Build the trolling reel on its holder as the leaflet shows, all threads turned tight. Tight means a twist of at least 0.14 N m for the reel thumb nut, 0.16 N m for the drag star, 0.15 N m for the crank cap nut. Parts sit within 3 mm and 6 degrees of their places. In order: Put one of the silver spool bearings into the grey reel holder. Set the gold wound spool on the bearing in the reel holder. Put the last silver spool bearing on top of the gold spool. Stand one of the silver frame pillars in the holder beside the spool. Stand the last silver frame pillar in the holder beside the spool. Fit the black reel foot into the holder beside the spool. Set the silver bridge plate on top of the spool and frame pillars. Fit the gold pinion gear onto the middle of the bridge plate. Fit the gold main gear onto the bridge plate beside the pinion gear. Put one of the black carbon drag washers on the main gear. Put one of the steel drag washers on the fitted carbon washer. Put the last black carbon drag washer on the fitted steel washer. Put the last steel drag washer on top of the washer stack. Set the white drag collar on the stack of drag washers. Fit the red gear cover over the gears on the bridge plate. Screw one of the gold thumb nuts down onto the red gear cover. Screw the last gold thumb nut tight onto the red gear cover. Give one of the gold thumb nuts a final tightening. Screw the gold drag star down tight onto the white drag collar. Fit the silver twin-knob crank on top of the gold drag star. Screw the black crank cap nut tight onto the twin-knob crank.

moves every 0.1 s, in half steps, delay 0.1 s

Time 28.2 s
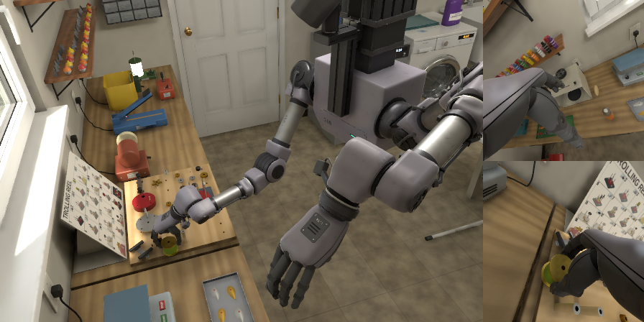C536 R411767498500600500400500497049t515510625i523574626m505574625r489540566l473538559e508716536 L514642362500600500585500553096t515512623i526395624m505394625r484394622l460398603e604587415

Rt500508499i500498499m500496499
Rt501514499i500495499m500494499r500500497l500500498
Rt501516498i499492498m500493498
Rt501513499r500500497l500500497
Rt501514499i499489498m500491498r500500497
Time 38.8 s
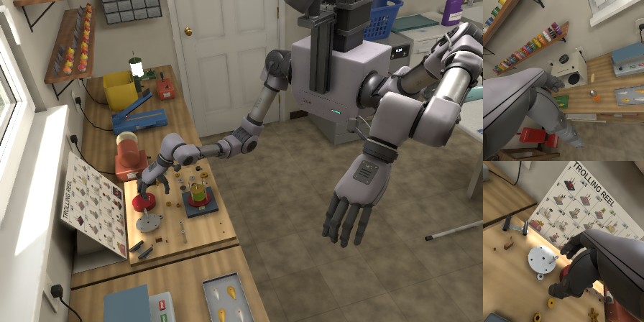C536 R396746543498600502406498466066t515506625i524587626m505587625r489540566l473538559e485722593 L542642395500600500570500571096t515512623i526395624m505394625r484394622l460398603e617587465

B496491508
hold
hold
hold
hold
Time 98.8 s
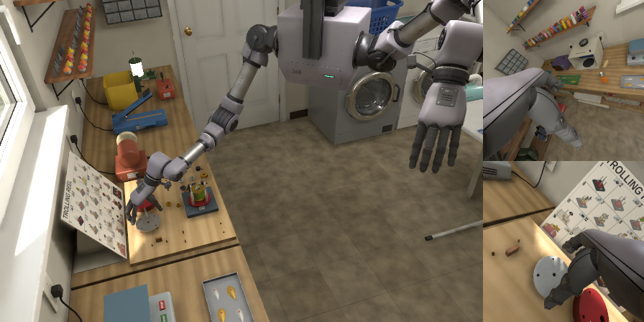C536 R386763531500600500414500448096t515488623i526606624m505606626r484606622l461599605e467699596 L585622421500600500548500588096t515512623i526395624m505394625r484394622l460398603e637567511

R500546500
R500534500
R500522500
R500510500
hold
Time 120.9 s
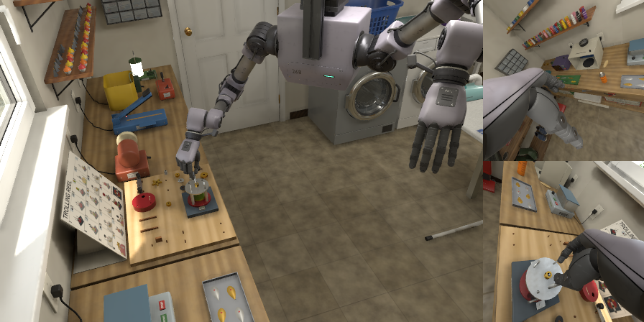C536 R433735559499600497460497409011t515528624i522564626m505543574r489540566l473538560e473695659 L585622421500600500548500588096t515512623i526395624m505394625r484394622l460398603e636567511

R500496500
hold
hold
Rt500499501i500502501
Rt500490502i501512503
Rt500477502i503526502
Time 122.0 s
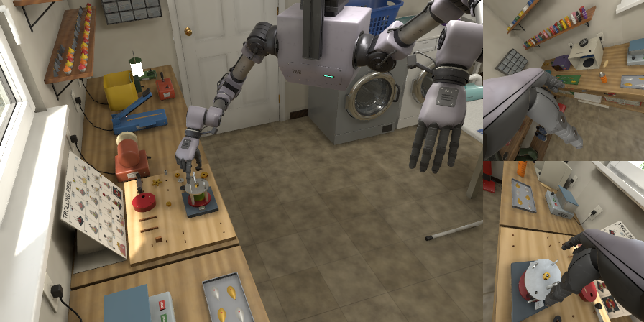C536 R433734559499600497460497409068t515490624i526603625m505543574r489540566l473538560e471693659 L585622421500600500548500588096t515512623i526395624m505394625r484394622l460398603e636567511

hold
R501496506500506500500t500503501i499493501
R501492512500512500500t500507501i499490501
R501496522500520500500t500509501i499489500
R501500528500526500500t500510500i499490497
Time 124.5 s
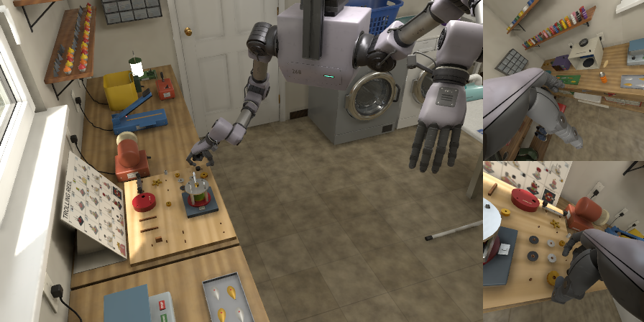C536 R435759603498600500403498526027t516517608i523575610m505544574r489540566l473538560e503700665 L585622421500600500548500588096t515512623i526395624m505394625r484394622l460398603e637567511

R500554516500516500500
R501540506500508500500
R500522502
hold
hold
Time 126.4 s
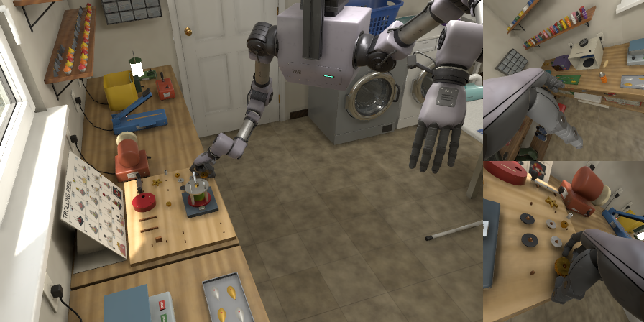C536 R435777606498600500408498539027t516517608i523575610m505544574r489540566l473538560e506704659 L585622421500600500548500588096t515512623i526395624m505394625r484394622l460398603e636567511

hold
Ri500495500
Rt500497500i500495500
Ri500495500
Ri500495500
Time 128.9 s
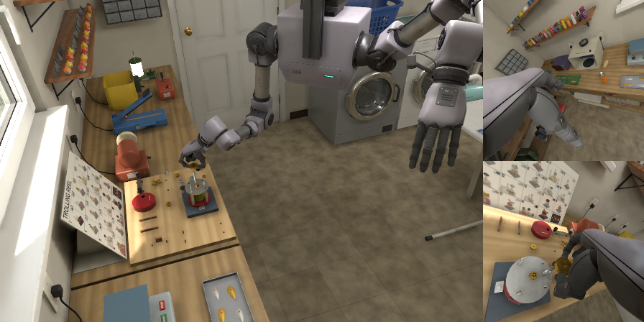C536 R432736568498600500406498533016t515524609i523566610m505545563r488543556l472540551e504713623 L585622421500600500548500588096t515512623i526395624m505394625r484394622l460398603e636567511

R500514496
hold
hold
R500500500
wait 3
R500504500
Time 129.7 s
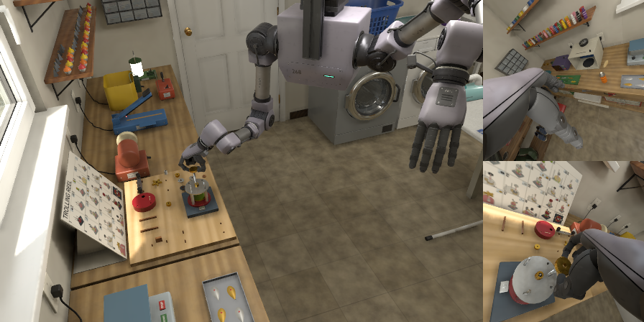C536 R432738567498600500405498532016t515524609i523566610m505545563r488543556l472540551e505713621 L585622421500600500548500588096t515512623i526395624m505394625r484394622l460398603e636567511

R500508500
hold
hold
hold
R500502500
R500504500
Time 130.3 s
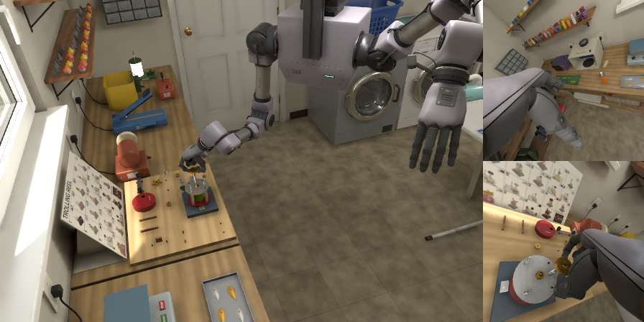C536 R432739567498600500405498532016t515524609i523566610m505545563r488543556l472540551e505713621 L585622421500600500548500588096t515512623i526395624m505394625r484394622l460398603e637567511

R500506500
R500506500
R500506500
R500506500
R500510500
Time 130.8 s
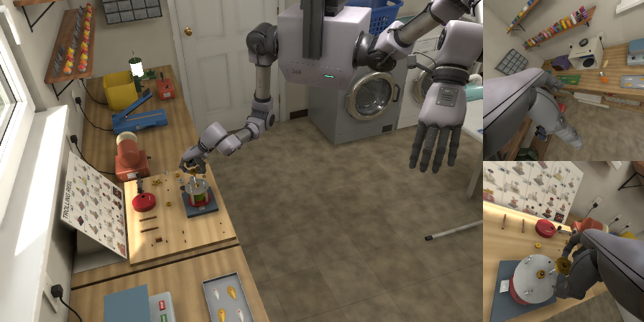C536 R432741566498600500405498532016t515524609i523566610m505545563r488543556l472540551e505713621 L585622421500600500548500588096t515512623i526395624m505394625r484394622l460398603e636567511

R500514502
R500520502
R500526500
R500536500
R500540500
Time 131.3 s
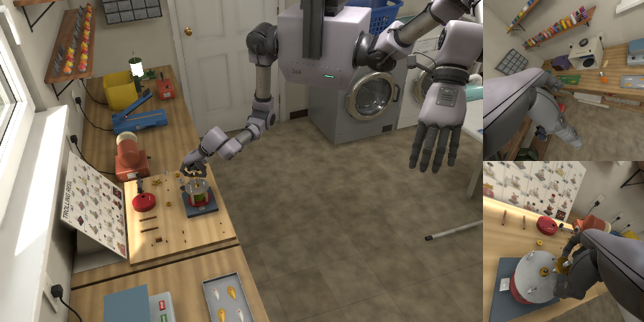C536 R432746567498600501405498532016t515524609i523566610m505545563r488543556l472540551e506713622 L585622421500600500548500588096t515512623i526395624m505394625r484394622l460398603e636567511

R500532500
R500518500
R500508500
hold
hold
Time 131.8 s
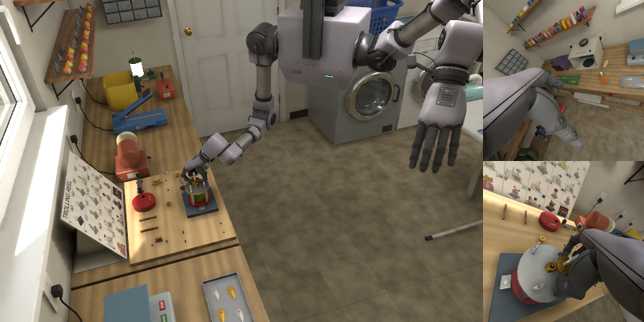C536 R432752567498600500405498532016t515524608i523566610m505545563r488543556l472540551e507713623 L585622421500600500548500588096t515512623i526395624m505394625r484394622l460398603e636567511

hold
Rt501502499i499494498
Rt501501499i500498499
Rt500499500i500500499
Ri500500499
Rt500499500i500501500
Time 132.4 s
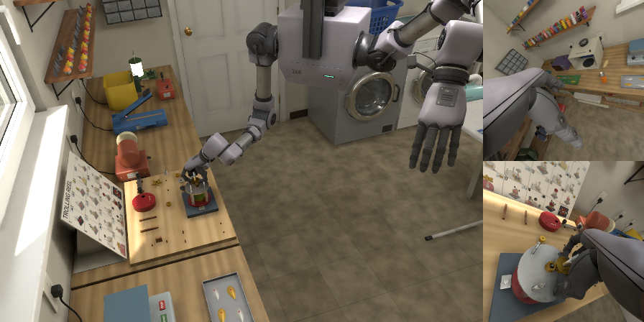C536 R432752567498600500405498532018t515523608i523567610m505545563r488543556l472540551e507713623 L585622421500600500548500588096t515512623i526395624m505394625r484394622l460398603e636567511

Rt500499500
Rt500497500i500502500
Rt500494500i501506500m500499502r500499502l500499502
Rm500499506r500499505l500499504
Rt500498500i500503500m500498507r500499505l501498505
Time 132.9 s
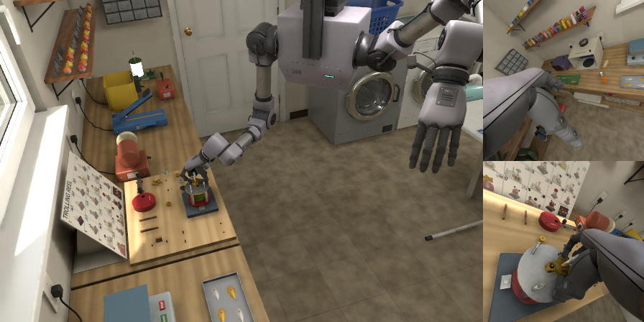C536 R432752567498600500405498532025t515518608i523572610m505544564r488542557l472539552e507713623 L585622421500600500548500588096t515512623i526395624m505394625r484394622l460398603e636567511

R500498500m500500506r500499506l500499505
R500486500t500501500m500500505r500499505l500499504
R500470500t500501500m500501504r500499504l500500503
R500450500t500502500
R498436502t500502500l500500501
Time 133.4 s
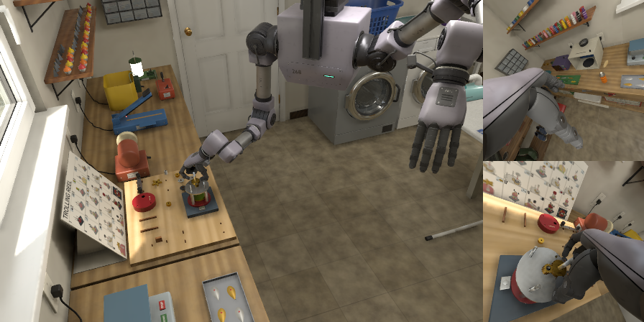C536 R432748567498600500405498532026t515518608i523573610m505543574r489540565l473538559e506713623 L585622421500600500548500588096t515512623i526395624m505394625r484394622l460398603e637567511

R491456527500502500500
R481490559500506500500
R479530577500508500500
R480558571500508500500
R485576560500506500500
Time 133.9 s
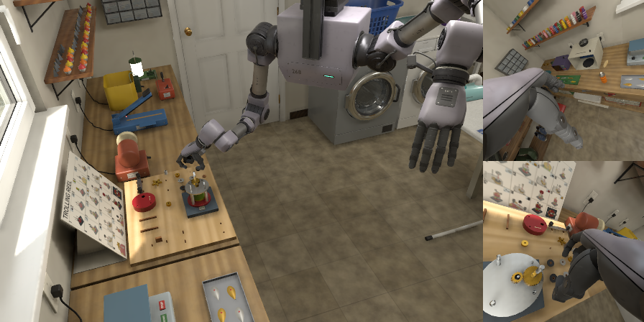C536 R429745579498600500407498536024t515519608i523573610m505544574r489540566l473538559e500712634 L585622421500600500548500588096t515512623i526395624m505394625r484394622l460398603e637567511

R486586550502506500500
R490580533
R494572519500502500500
R497558510
R500542504
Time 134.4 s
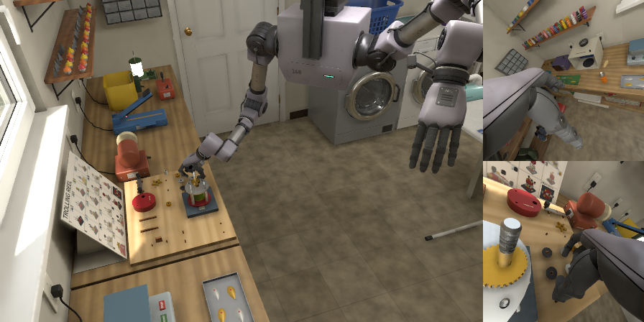C536 R426766589498600501408498540024t515519608i523573610m505544574r489540566l473538559e499709644 L585622421500600500548500588096t515512623i526395624m505394625r484394622l460398603e637567511

R500522500
hold
hold
hold
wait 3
R500512500t500501500
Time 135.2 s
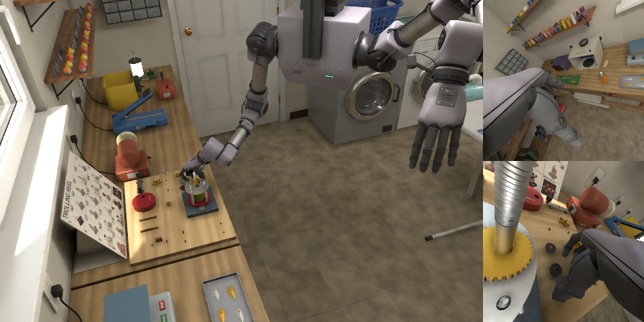C536 R426770589498600501408498540024t515519608i523573610m505544574r489540566l473538559e500709643 L585622421500600500548500588096t515512623i526395624m505394625r484394622l460398603e636567511

R500522500t500505499i499495498m500500499r500500499l500500499
R500524500t500501500i500498500m500500501r500499500l500500501
R500520500t501505499i500495498m500500499r500500499l500500499
R500512500t500499501i500501501m500500501r500500501l500500501
hold
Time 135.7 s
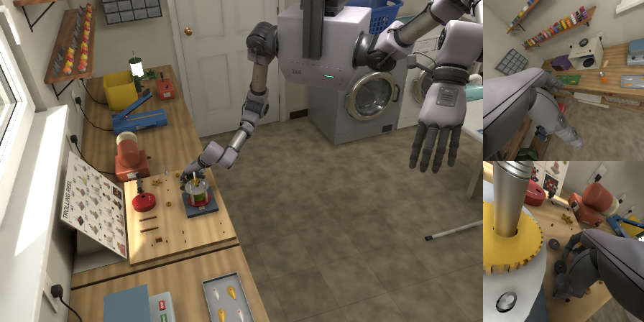C536 R426775589498600501408498540018t516524608i523569608m505544574r489540565l473538559e500710642 L585622421500600500548500588096t515512623i526395624m505394625r484394622l460398603e636567511

hold
Rt500499500i500501500
Rt500502500i500498500
Rt500506500i500495500
Rt500505500
Ri500495500
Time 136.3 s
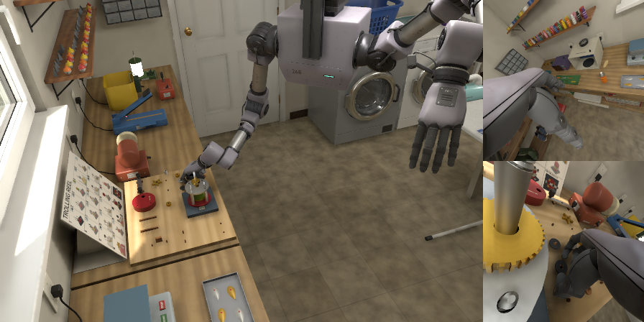C536 R426775589498600501408498540016t515525609i523568610m505544575r489540566l473538560e500710642 L585622421500600500548500588096t515512623i526395624m505394625r484394622l460398603e636567511

Rt500498500i500495500
Rt500496500i500495500
Rt500499499i500499499
Rt500504498i500499498m500500498r500500499l500500499
R500498500i500498498m500500497r500500497l500500497
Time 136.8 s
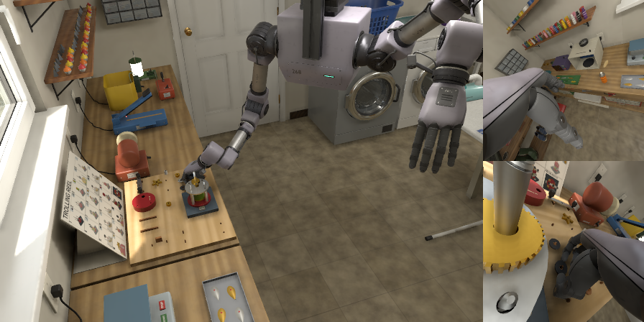C536 R426775589498600501408498540014t515524608i522563609m505544575r489540566l473538560e500710642 L585622421500600500548500588096t515512623i526395624m505394625r484394622l460398603e636567511

R500488500t501504499i500496499m500500497
R500476500i500495499m500500497r500500497l500500497
R500460496t501504499i500494498m500500497r500500497
R501444492500498500500t500506498i499493497m500500497r500500497l500500498
R506426481500496500500t500507498i499492497m500500497r500500497l500500498
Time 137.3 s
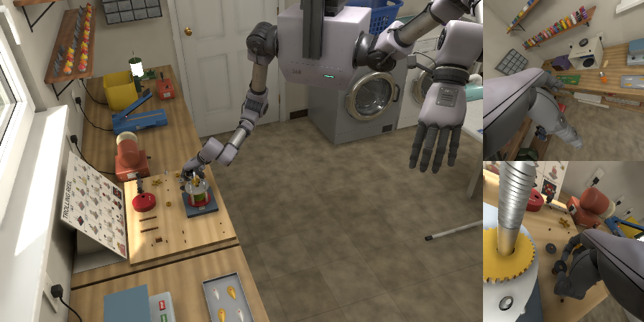C536 R426768589498600501408498540012t516526608i522562610m505544569r489540561l473538556e500709643 L585622421500600500548500588096t515512623i526395624m505394625r484394622l460398603e636567511

R509414471500494500500
R511410460500492500500m500500497r500501497l500501498
R512408452500490500500
R514414446502488500500t502507497m500500497r500501498l500501498
R515424444502488498500
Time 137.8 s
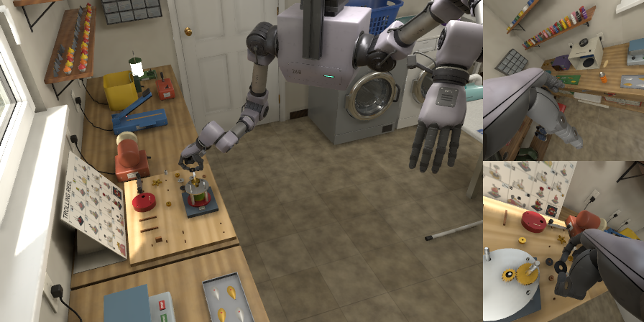C536 R429745579498600500406498533012t515526609i522562610m505544565r488541557l473538553e499711639 L585622421500600500548500588096t515512623i526395624m505394625r484394622l460398603e637567511

R517446444500488498500m500501498r500501499l500501499
R514472450500490500500
R510500467500494500500
R504518485500496500500
R500518498
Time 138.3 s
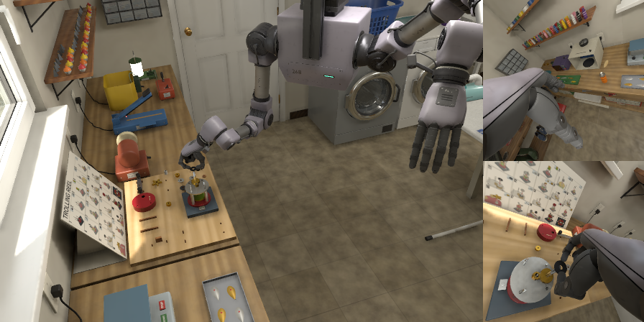C536 R432736567498600501403498524012t515526609i522562610m505545563r488542556l472539552e504713623 L585622421500600500548500588096t515512623i526395624m505394625r484394622l460398603e636567511

hold
hold
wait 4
R500502500
hold
hold
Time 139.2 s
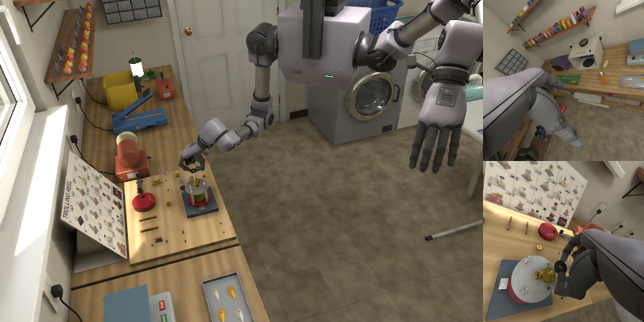C536 R432738567498600501403498524012t515526609i522562610m505545563r488542556l472539552e504713624 L585622421500600500548500588096t515512623i526395624m505394625r484394622l460398603e636567511

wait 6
R500502500
R500504500
R500504500
R500504500
hold
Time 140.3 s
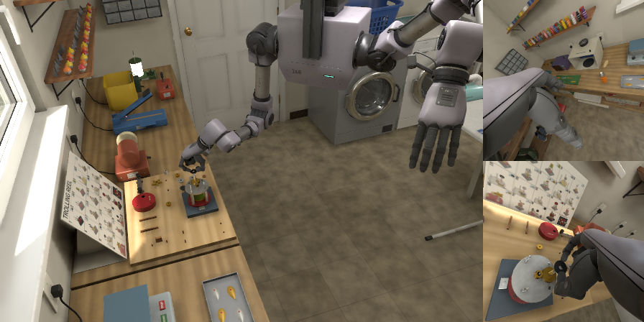C536 R432738567498600501403498524012t515526609i522562610m505545563r488542556l472539552e504713624 L585622421500600500548500588096t515512623i526395624m505394625r484394622l460398603e636567511

R500502500
R500504500
hold
R500504500
R500508498
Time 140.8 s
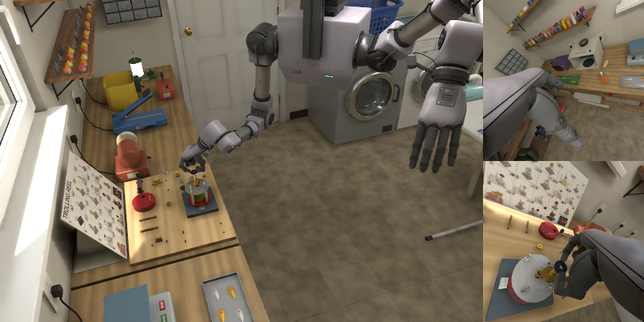C536 R432739567498600501403498524012t515526609i522562610m505545563r488542556l472539552e505713624 L585622421500600500548500588096t515512623i526395624m505394625r484394622l460398603e636567511

R500512500
R500514500
R500520500
R502528500
R502534500
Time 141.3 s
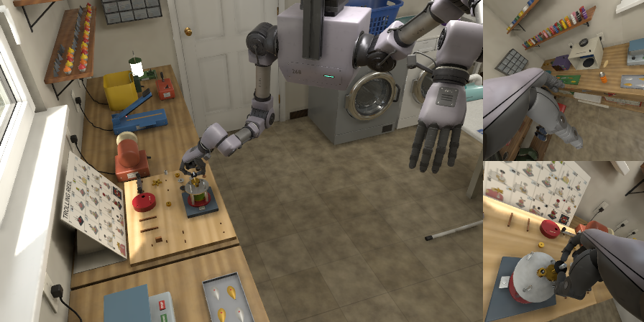C536 R432744567498600501403498524012t515526609i522562610m505545563r488542556l472539552e505713624 L585622421500600500548500588096t515512623i526395624m505394625r484394622l460398603e636567511

R500534500
R500524500
R500514500
R500506500
hold
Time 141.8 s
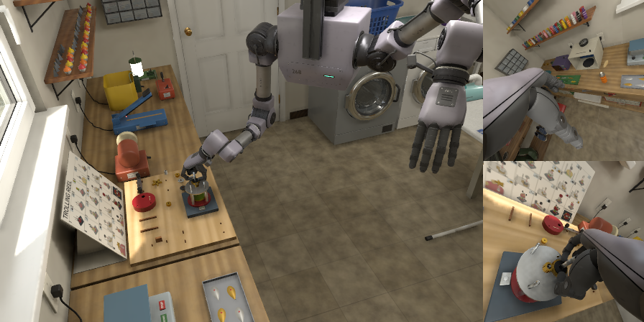C536 R432750567498600501403498524012t515526609i522562610m505545563r488542556l472539552e506713625 L585622421500600500548500588096t515512623i526395624m505394625r484394622l460398603e636567511

hold
Rt501504499i500496498
Rt500500501i500499500
Rt500499500i500501500
hold
Rt500498500i500502500
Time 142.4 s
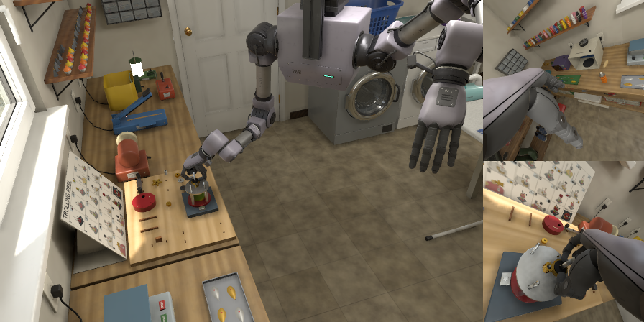C536 R432750567498600501403498524013t515526609i522563610m505545563r488542556l472539552e506713625 L585622421500600500548500588096t515512623i526395624m505394625r484394622l460398603e636567511

Rt500498500i500502500
Rt500494500i501505500m500500501
Rt500492500i501508500m500499505r500499505l500499504
Rt500496500m500500506
Rt500501500m500500506r500499505l500499505
R500492500m500500506r500499505l500499504
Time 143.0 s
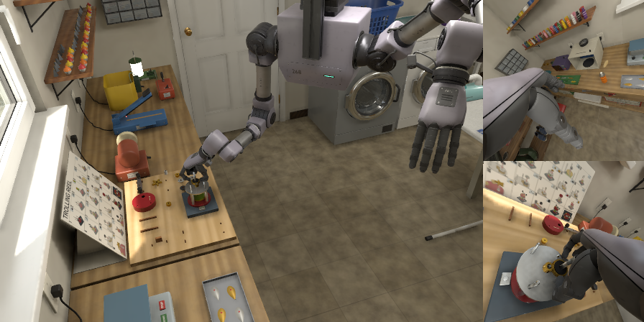C536 R432750567498600501403498524024t515518609i523571610m505544567r488541560l473539555e506713625 L585622421500600500548500588096t515512623i526395624m505394625r484394622l460398603e637567511

R500478500m500499505r500499504l500499503
R498458500r500499503
R498440500t500501500l500500501
R494446519500504500500r500500501
R488478550500508500500
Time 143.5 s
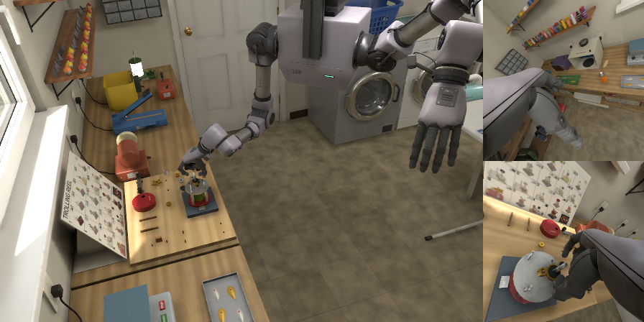C536 R432742567498600500403498524022t515521609i523572610m505543574r489540566l473537559e505713624 L585622421500600500548500588096t515512623i526395624m505394625r484394622l460398603e637567511

R481512573500508500500
R477540577500510500500
R479560573500510500500
R480568571500510500500
R482568567500510500500
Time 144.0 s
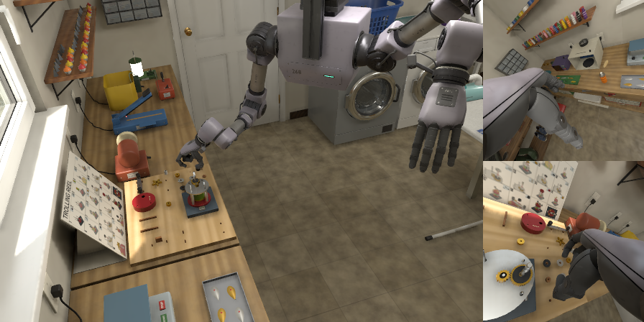C536 R427746584498600500405498532021t515521609i523572610m505543574r489540566l473538559e497709644 L585622421500600500548500588096t515512623i526395624m505394625r484394622l460398603e637567511

R482572565500508500500
R485568556500508500500
R487562546500506500500
R492548531500504502500
R496536521
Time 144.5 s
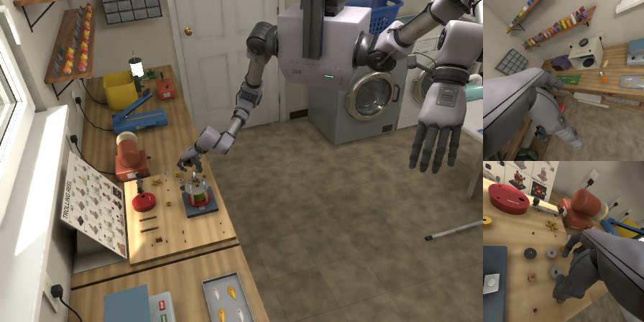C536 R423765600499600500408498539021t515521609i523572610m505543574r489540566l473538559e493703656 L585622421500600500548500588096t515512623i526395624m505394625r484394622l460398603e637567511

R499522508500502500500
R498510502
hold
hold
hold
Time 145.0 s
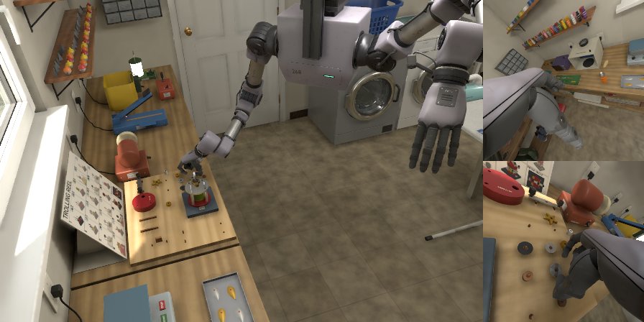C536 R422770603498600501409498540021t515521609i523572610m505543574r489540566l473538559e494703657 L585622421500600500548500588096t515512623i526395624m505394625r484394622l460398603e636567511

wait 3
R500510498
R500522498
R500524498
R500518500
R500510500
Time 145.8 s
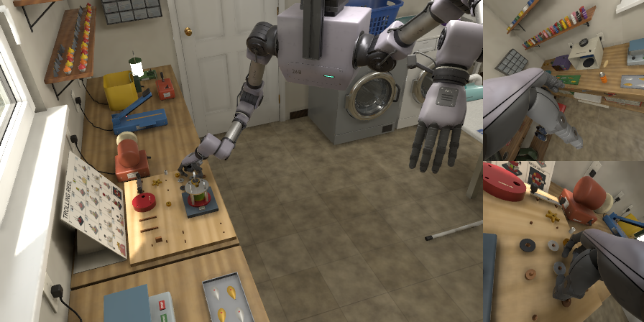C536 R422774602498600501409498540021t515521609i523572610m505543574r489540566l473538559e495705655 L585622421500600500548500588096t515512623i526395624m505394625r484394622l460398603e636567511

hold
hold
Rt500501500i500497500
Rt500504500i499494500
Rt500504500
Ri499494499
